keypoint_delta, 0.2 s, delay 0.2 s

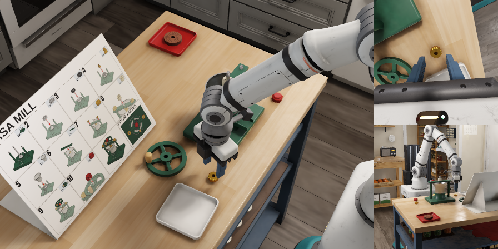R 63 1057 747, 0 100 -1, 61 0 -79, 41. Base. Camera 1116, 0 77 64, 100 0 0

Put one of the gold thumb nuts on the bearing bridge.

R501507500499500501497501500 B500500500
